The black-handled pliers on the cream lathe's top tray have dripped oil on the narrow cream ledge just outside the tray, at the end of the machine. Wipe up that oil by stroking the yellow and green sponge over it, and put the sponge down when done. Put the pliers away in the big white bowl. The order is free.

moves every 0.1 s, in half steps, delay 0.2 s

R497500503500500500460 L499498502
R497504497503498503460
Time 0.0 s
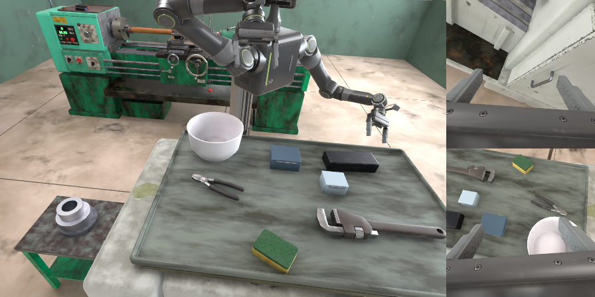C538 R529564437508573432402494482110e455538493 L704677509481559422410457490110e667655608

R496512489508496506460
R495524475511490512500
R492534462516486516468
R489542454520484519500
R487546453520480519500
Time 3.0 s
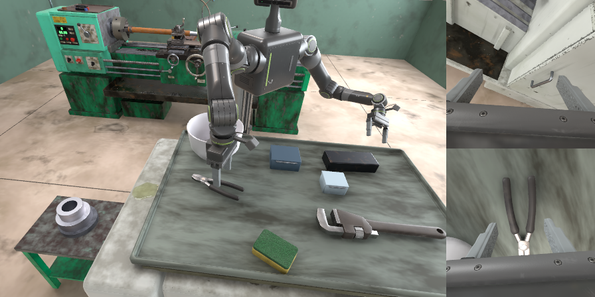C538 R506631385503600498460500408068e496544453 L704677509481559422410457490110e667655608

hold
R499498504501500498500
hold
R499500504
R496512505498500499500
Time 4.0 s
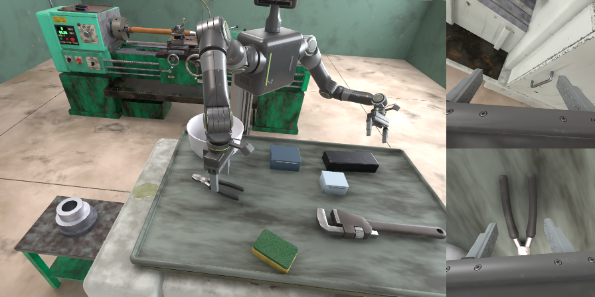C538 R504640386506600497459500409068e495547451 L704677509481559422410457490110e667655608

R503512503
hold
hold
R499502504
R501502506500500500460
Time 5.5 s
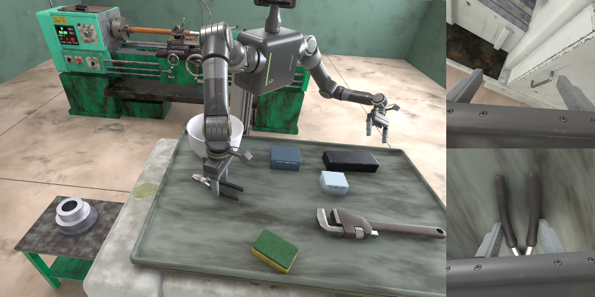C538 R504643386506600497459500409052e497549449 L704677509481559422410457490110e667655608

R503430513496502505500
R502412523494504508500
R502406535491506511500
R501412545490510512500
R501418558493512515500
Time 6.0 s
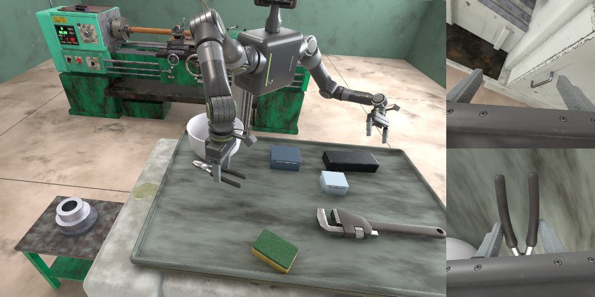C538 R505625389501600493457494410052e486540458 L704677509481559422410457490110e667655608

R498426571497512519500
R494442586502514520500
R489456598509514520500
R486468605515514523500
R482478607519516524500
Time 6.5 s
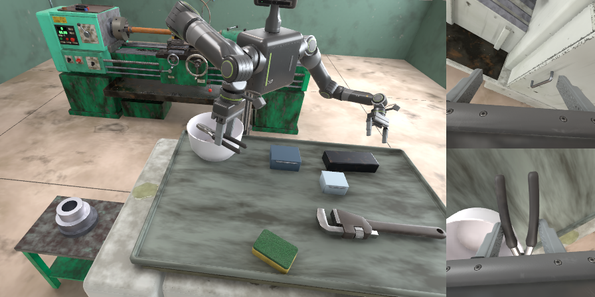C538 R505608408483598492449484416052e468542469 L704677509481559422410457490110e667655608

R479490600521516522500
R480500587522512521500
R484504567518510515500
R489504545512508510500
R492502525
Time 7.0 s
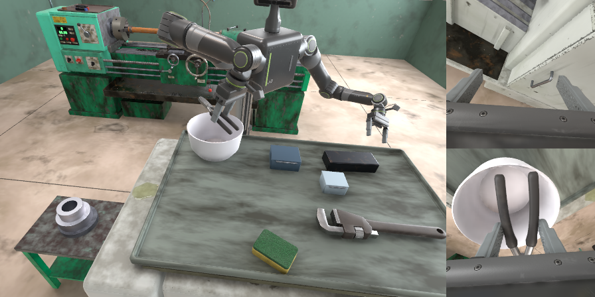C538 R501606431465593510441487420052e462548470 L704677509481559422410457490110e667655608

R494498513504500501500
hold
hold
hold
hold
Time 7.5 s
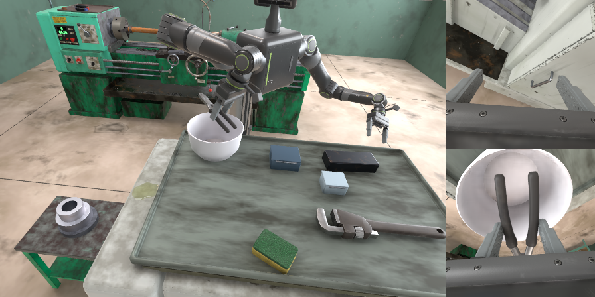C538 R501606433463592514441488420052e462549470 L704677509481559422410457490110e667655608

R495498506
R494498508
hold
hold
R496498507
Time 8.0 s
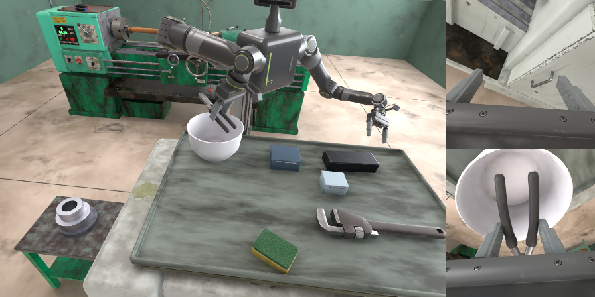C538 R500606434463592514440488420052e461550469 L704677509481559422410457490110e667655608

R496498507
R495506506
R492524506499500502500
R492546506
R493566505
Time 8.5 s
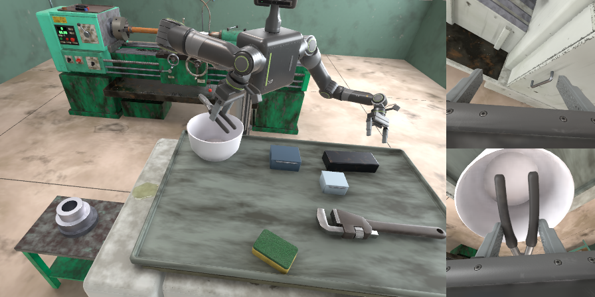C538 R500609434463592514441488420052e460554468 L704677509481559422410457490110e667655608

R493572505
R496566505
R498552509500500500500
R497536510
R495526509
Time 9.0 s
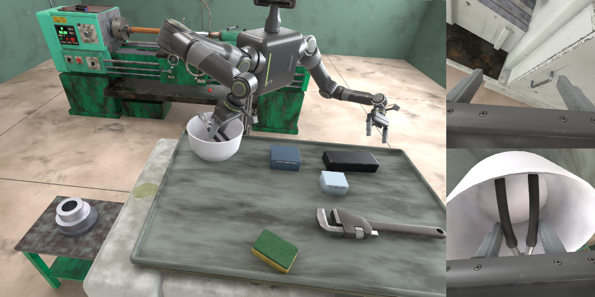C538 R499628434462591514441488421052e464550466 L704677509481559422410457490110e667655608

R492520509
R491514508500500500513
R493506505
hold
hold
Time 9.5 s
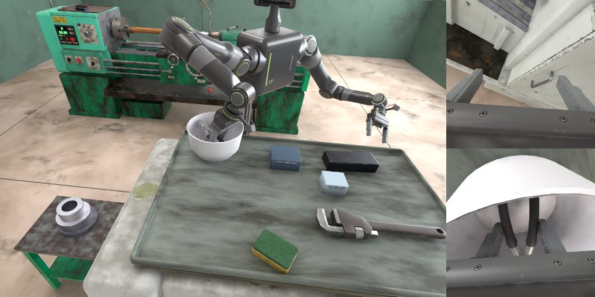C538 R498634435462592514441488420052e465551465 L704677509481559422410457490110e667655608

hold
hold
hold
hold
hold
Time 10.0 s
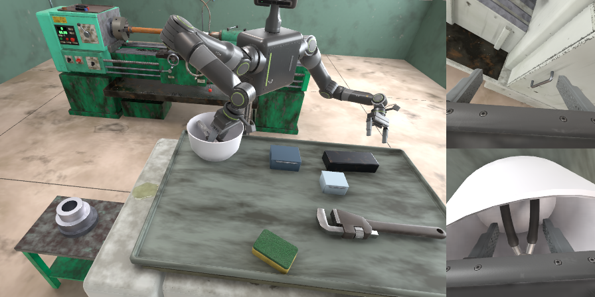C538 R499633435462591514441488420065e466550465 L704677509481559422410457490110e667655608

hold
R496496505
hold
hold
R496482502498500499500
R498464499
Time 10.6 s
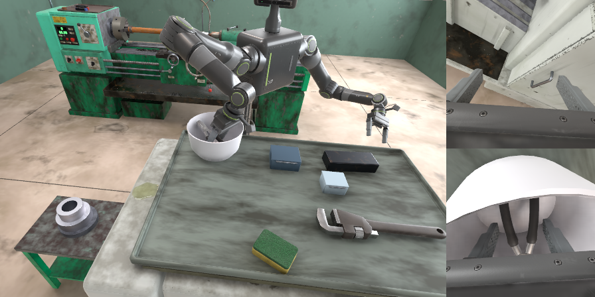C538 R498633435462591514441488420065e465550465 L704677509481559422410457490110e667655608

R500448490494500498500
R505434478488502493500e467562502
R512428458482502487500e477548496
R513430441476502482500
R512442429474502478500e502486504
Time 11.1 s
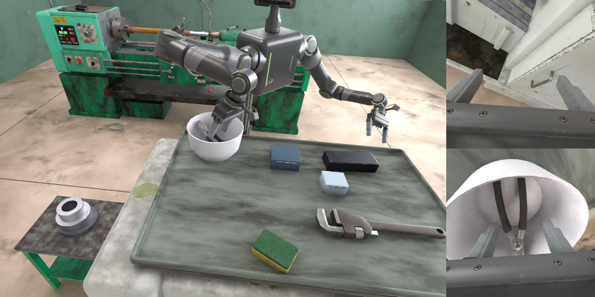C538 R501619428468595506439485422065e458562466 L704677509481559422410457490110e667655608

R513456422476502475532e513454513
R513468415478504474500
R517476408479502472500
R524482403480502471500
R526488400483504470500
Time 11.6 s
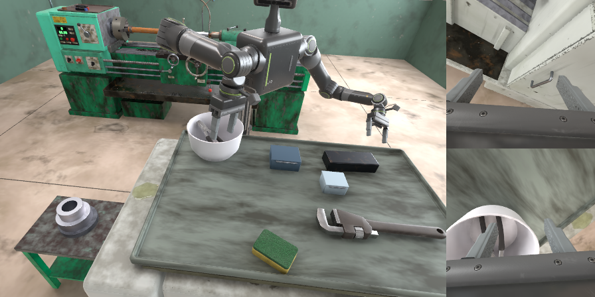C538 R505608404491599486433484428083e464546469 L704677509481559422410457490110e667655608

R529494396486504473500
R529496396486504476500
R532500399488504477500
R535504402491504480500
R541512404490504484500
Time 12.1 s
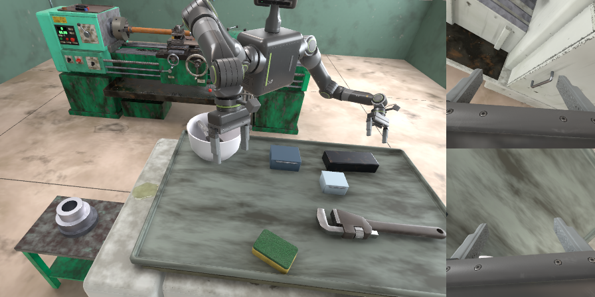C538 R513606375514596475427493432097e490536460 L704677509481559422410457490110e667655608

R540518421490504487500
R523512459494502492500
R506504492495500496500
hold
hold
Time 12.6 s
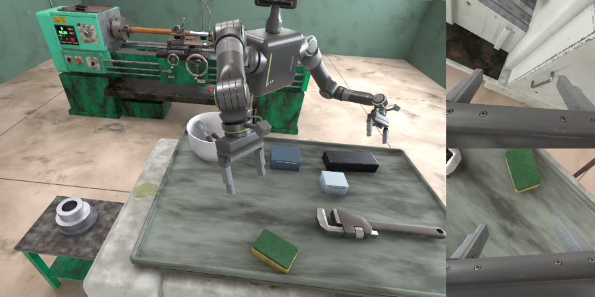C538 R521609358523592469425496434097e506546449 L704677509481559422410457490110e667655608

hold
hold
R492496509497500500500
R482492519494502501500
R469488534490502500500
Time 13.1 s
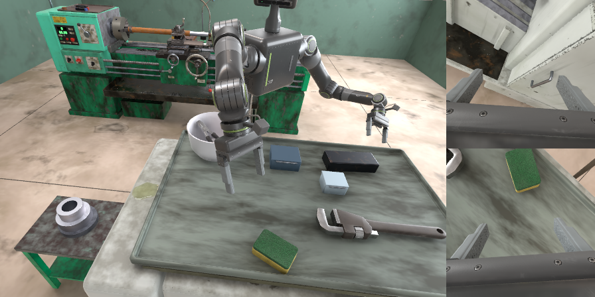C538 R520609359523592468425495434097e505545450 L704677509481559422410457490110e667655608

R460486542486500498500
R457486545485498496500
R460488542487498494500
R468492533487496494500
R474496528488496493500
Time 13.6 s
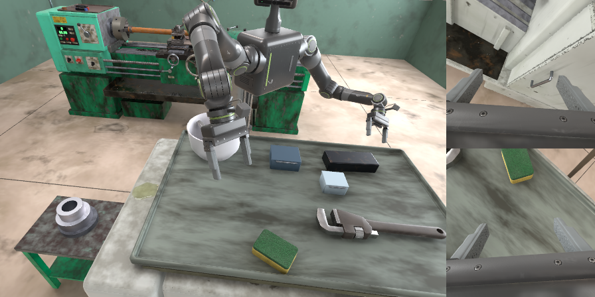C538 R510606368526586457425490435097e479541462 L704677510481559422410457490110e667655608

R479496519489496491500
R485498508491496492500e428610502
R490500497494496495500e457626485
R497502487497498497500e488634464
R511504478501500498500
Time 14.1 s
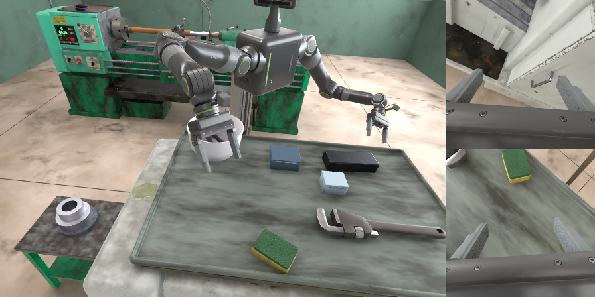C538 R506606370534580450427489433097e456568464 L704677509481559422410457490110e667655608

R523504469506500499500
R529504462507502501500
R536506447508504499500
R545510436510504500500
R559520432509506502500
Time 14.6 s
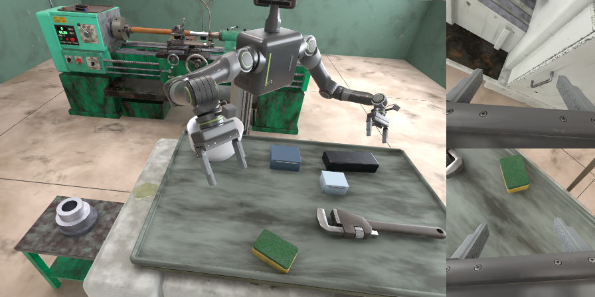C538 R512608359534582454426494433097e473595447 L704677509481559422410457490110e667655608

R566530430505508504500
R566540430499510504500
R562546437493512505500
R552550450490510502500
R539550462490508502500
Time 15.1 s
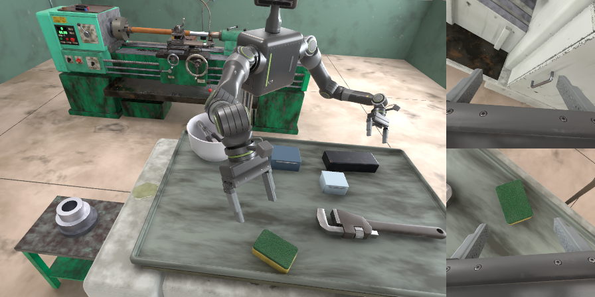C538 R530618339529585455421495439097e508594433 L704677509481559422410457490110e667655608

R521546481493506502500
R507536495494504501500
R496518502
hold
hold
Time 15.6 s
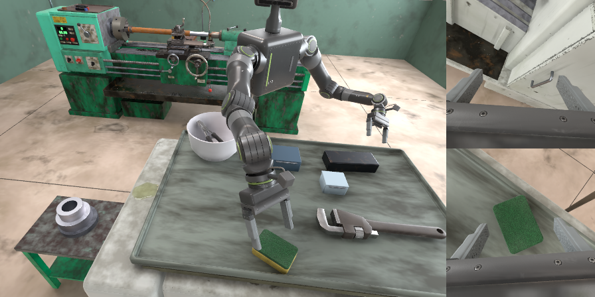C538 R537629333526583450419491442097e516596432 L704677509481559422410457490110e667655608

hold
hold
hold
R502498507
hold
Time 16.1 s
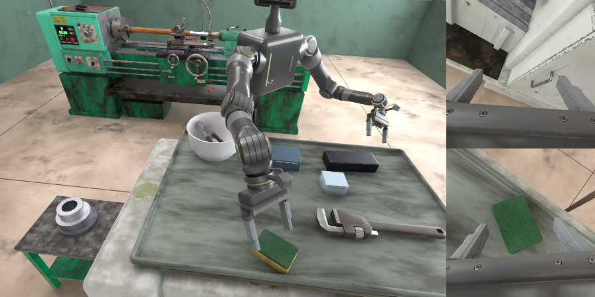C538 R536628332526582450419491442097e516596433 L704677509481559422410457490110e667655608

hold
hold
R500508510
R498522512500498500500
R497534510
R498536509
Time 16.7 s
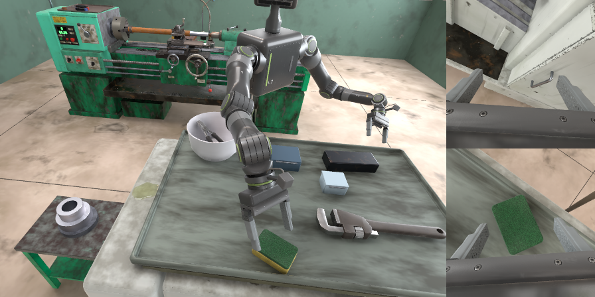C538 R537629333526582450419491442097e515597433 L704677509481559422410457490110e667655608

R499534507
R499524507
R499510507
hold
R499496507
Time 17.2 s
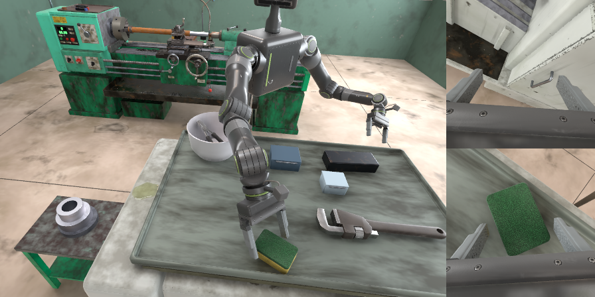C538 R536639333527583450419491442097e514603434 L704677509481559422410457490110e667655608

hold
R499498507500500500460
R499498507500500500460
R499496507500500500460
R499496507500500500460
R498496506500500500468
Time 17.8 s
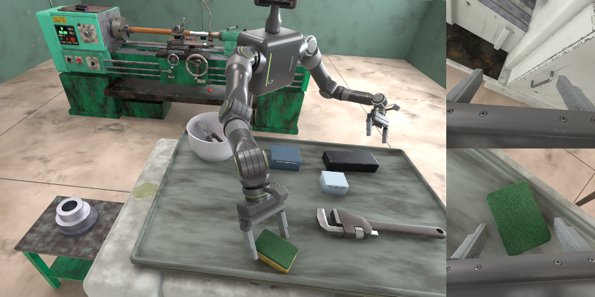C538 R536639333527583451419491441084e514603434 L704677509481559422410457490110e667655608

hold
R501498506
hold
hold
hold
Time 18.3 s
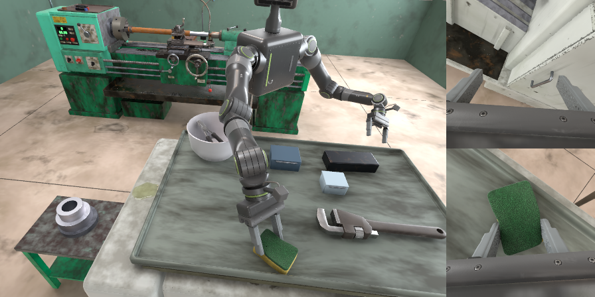C538 R536639333527583451419491441051e515602433 L704677509481559422410457490110e667655608

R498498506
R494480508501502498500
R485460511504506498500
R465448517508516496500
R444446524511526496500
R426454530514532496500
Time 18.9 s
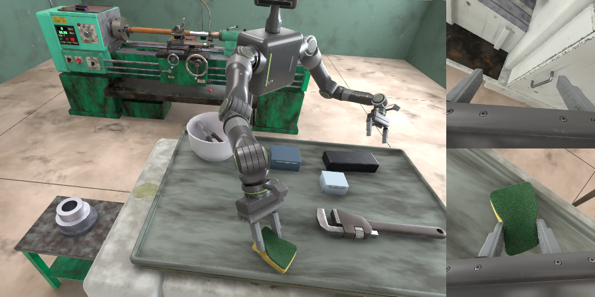C538 R534633334526584452417494444051e512599433 L704677509481559422410457490110e667655608

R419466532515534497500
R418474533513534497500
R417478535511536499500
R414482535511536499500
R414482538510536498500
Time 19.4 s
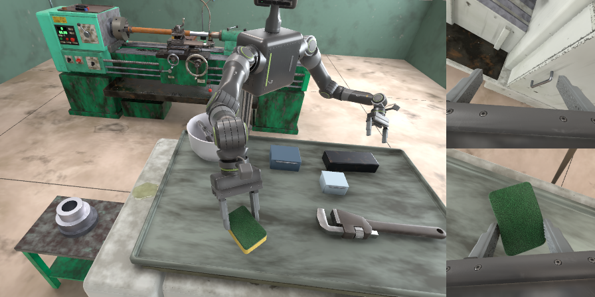C538 R513623341514589456404501473065e499597435 L704677509481559422410457490110e667655608

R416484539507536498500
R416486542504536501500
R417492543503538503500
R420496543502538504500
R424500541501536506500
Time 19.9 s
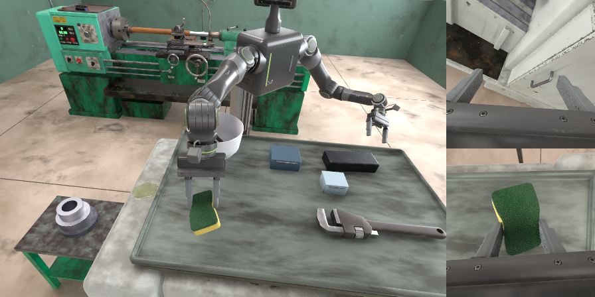C538 R489620350500592460400503508046e483597442 L704677509481559422410457490110e667655608

R427502544501536508500
R430506543500536510500
R433510543497536510500
R436514543497536510500
R437516544495536512500
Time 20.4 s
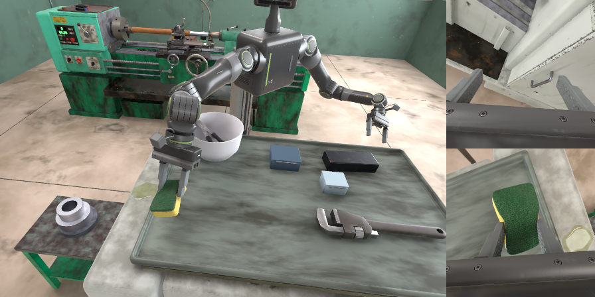C538 R468621361479591464410496542046e467595451 L704677509481559422410457490110e667655608

R439524545495534512500
R443532544495534512500
R449542543494534511500
R454550540492532509500
R466546532493524505500
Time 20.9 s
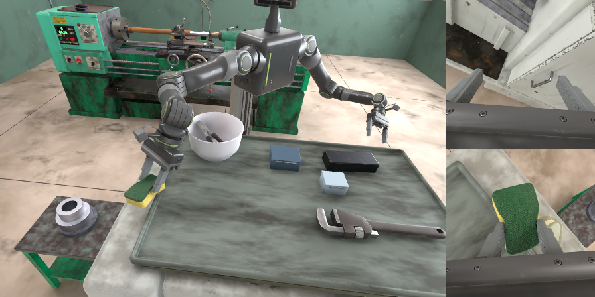C538 R452629372458586470430490570046e457590460 L704677509481559422410457490110e667655608

R482536522493514502500
R493520512
R498504509500502500500
hold
hold
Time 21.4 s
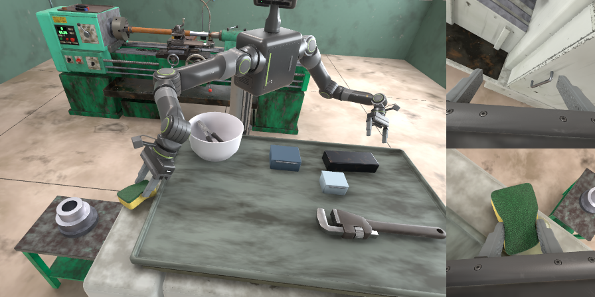C538 R445639377450583473442491581046e454591463 L704677509481559422410457490110e667655608

hold
hold
R499496504
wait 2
R502512504
R505524504499500502500
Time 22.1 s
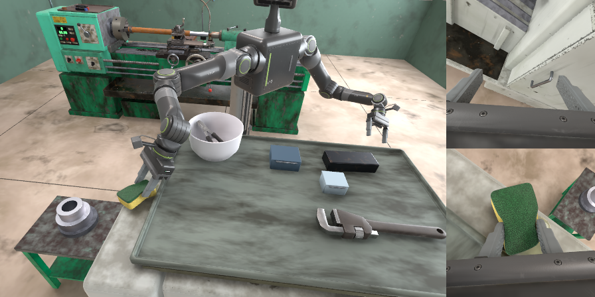C538 R445639377450583474442491581046e454591463 L704677509481559422410457490110e667655608

R503526505
R501520508500504500500
R501512527500518500500
R503508547500532500500
R503508565501546498500
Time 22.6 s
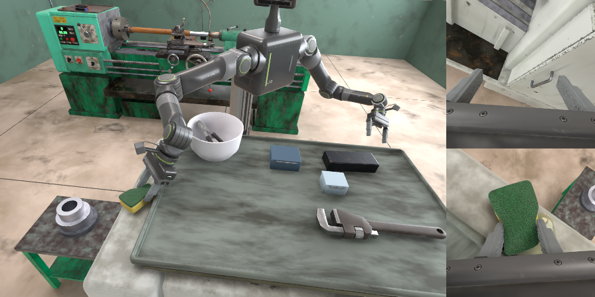C538 R446643378449582475445491583046e455596463 L704677509481559422410457490110e667655608

R506508575501554498500
R505504569501550498500
R504502555503538500500
R499502517503508500500
R495502478501476498500
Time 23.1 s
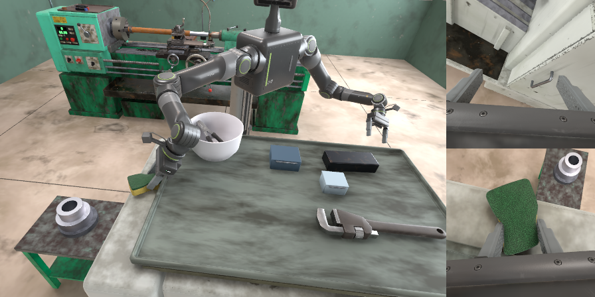C538 R448644394443582499486492599046e454595464 L704677509481559422410457490110e667655608

R493502452501456498500
R491502438500446500500
R493504440500450500500
R494502454500462500500
R499502492498492499500
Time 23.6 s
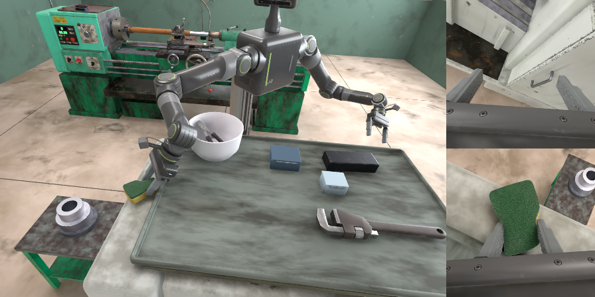C538 R446644382447582480452491587046e454596463 L704677510481559422410457490110e667655608

R503504531498524499500
R507504558500544500500
R508502572501552498500
R507502570501550498500
R505502556500538500500
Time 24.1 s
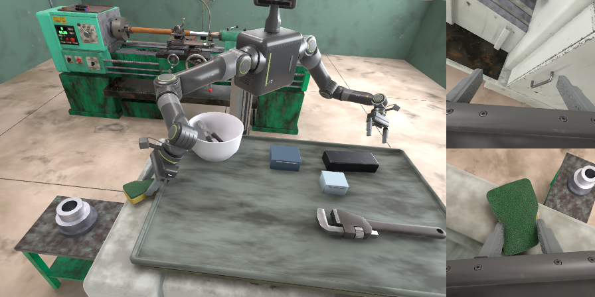C538 R447644388444582490472492596046e454595463 L704677509481559422410457490110e667655608

R500502516501508498500
R494502476501476498500
R491502451501456498500
R491502438500448500500
R493502440500450500500
